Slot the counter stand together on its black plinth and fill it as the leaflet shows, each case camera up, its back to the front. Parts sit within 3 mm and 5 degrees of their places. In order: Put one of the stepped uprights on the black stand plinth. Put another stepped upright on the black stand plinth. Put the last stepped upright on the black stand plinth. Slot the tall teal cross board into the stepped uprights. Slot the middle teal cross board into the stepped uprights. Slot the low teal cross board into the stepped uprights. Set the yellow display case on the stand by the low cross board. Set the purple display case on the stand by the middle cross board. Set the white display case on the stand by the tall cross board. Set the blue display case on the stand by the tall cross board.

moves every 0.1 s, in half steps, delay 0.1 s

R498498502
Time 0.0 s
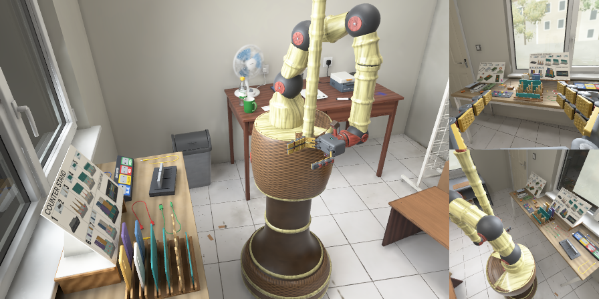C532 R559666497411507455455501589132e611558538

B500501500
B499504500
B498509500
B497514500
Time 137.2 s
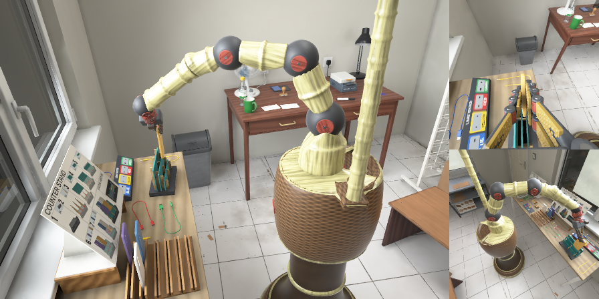C532 R410674589496571570600499508007e502573517

hold
hold
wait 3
R503496496
hold
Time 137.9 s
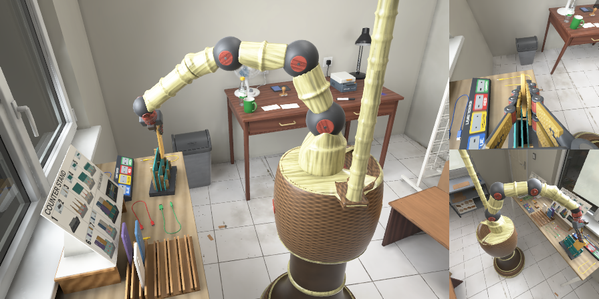C532 R410674589495571570600499508007e502574517

hold
hold
R502508498
R504522501
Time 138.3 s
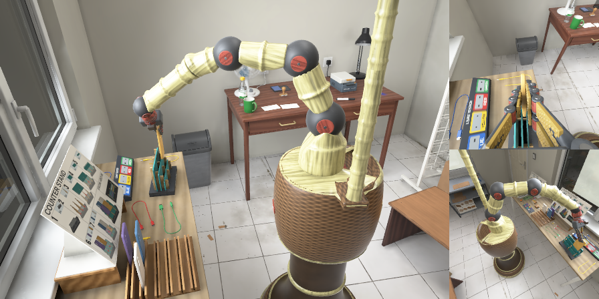C532 R410675588495571570600499508007e502574517

R502534500
R500540500
R500544498
R500544498
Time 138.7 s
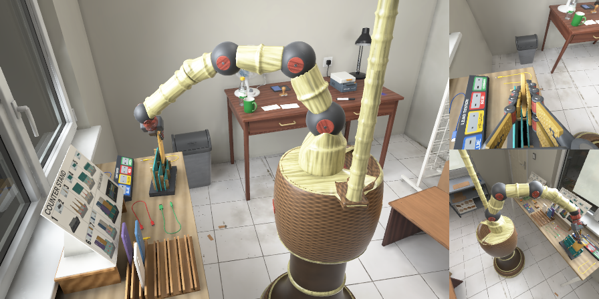C532 R409684589496571571600499508007e499579517

R502542498
R502540498
R504538499
R505536497
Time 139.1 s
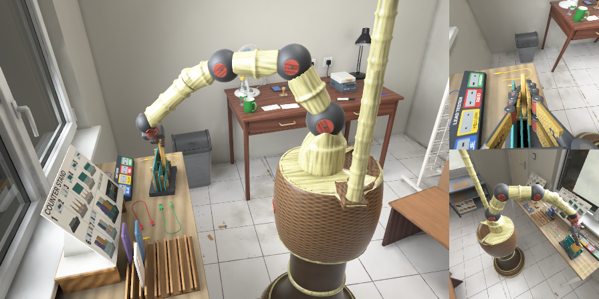C532 R409694589496571571600499508007e496585518

R505528497
R502516498
hold
R504498499
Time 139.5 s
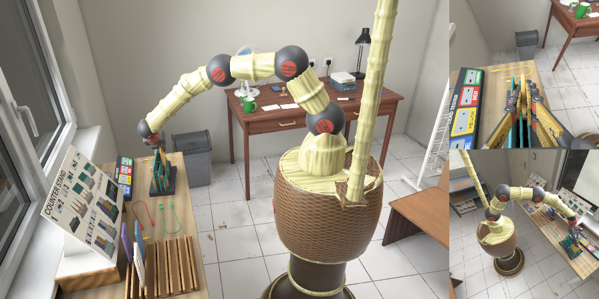C532 R409699588495571571600499508007e495588518

hold
hold
R502500498
R502502498500502500500
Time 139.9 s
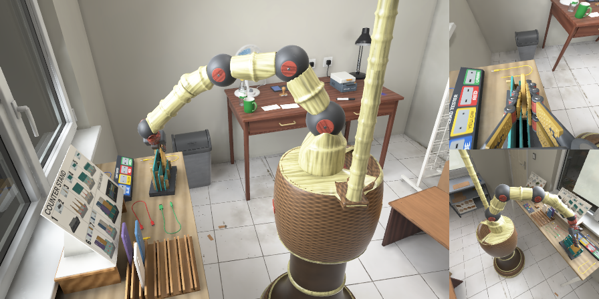C532 R409699588495571570600499508007e495588518

R502502498
R502500498
R502500498
R502500498
